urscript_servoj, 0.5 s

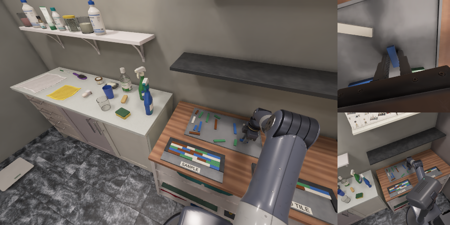R joints 7 63 54 0 62 -102, 651 -74 842, 0 0 -100, -100 -8 0, 22. Torso joints 504. Base. Camera 18 186 1535, 67 29 -69, 40 -92 0
servoj([0.1257, 1.1056, 0.9511, 0.0026, 1.0881, -1.7765])
rq_move(204)
set_torso([0.504])
set_base([0.000, 0.000, 0.0000])

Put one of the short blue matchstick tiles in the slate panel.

servoj([0.1257, 1.1064, 0.9503, 0.0021, 1.0883, -1.7765])
rq_move(255)
